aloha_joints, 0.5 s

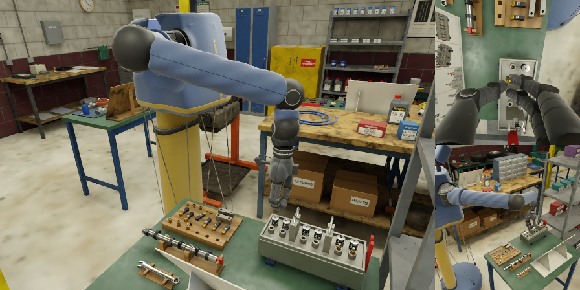R joints 99 50 -115 95 -73 4 34, 784 -403 217, -1 -1 -100, -20 98 -1, 0, tips 0 -11 176, 15 14 179, -15 7 176. Torso joints 887. Camera 1124 -1098 763, -59 70 -41, 77 64 -2
[1.735, 0.867, -2.003, 1.663, -1.269, 0.072, 0.585, 0.00, 0.000, -0.011, 0.176, 0.015, 0.014, 0.179, -0.015, 0.007, 0.176, 0.887]

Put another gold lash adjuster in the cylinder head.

[1.746, 0.705, -2.062, 1.450, -1.223, 0.164, 0.543, 0.00, 0.000, -0.007, 0.175, 0.015, 0.006, 0.176, -0.015, 0.008, 0.176, 0.888]
